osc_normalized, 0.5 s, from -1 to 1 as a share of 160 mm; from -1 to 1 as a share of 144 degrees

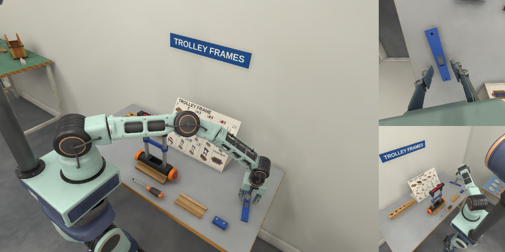R 497 -498 48, 20 6 -98, -28 96 0, 54. Base. Camera -261 -598 974, 69 41 -60, 55 -83 6

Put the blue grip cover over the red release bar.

[-0.001, -0.001, -0.121, 0.000, 0.000, 0.000, 0.22, 0.000, 0.000, 0.000]
